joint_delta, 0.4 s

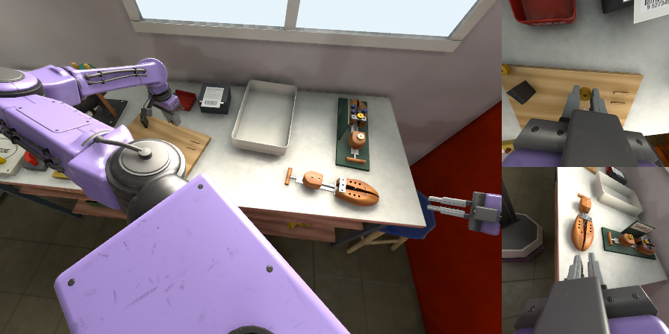R joints 82 24 66 35 133 101 -3, 606 -149 135, -24 79 -56, 63 57 53, 14. L joints 72 117 78 98 -66 -73 18, 233 652 82, 0 1 -100, 32 -95 -1, 23. Torso joints 824. Base. Head 48 61. Camera 93 49 701, 32 36 -88, 75 -66 0

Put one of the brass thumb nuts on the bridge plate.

R500501500501500499500500 L457492600684469441822477 B500500500 E500500
